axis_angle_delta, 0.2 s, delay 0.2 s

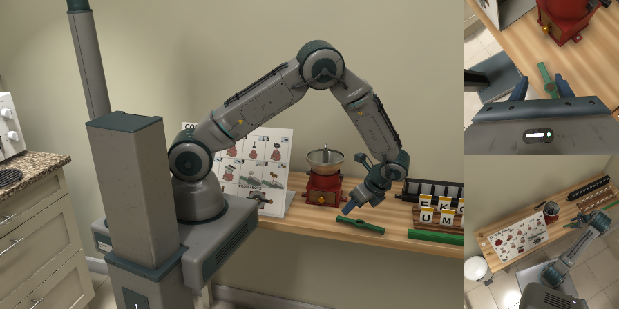R 396 -333 77, 24 50 -83, 91 -41 1, 56. Base. Camera -681 -590 727, 78 49 -39, 51 -86 -6

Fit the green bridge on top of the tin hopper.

position: 1.0 -3.2 -2.1; rotation: 0.88 -0.40 0.24 4.6
base: 0.0 0.0 0.0
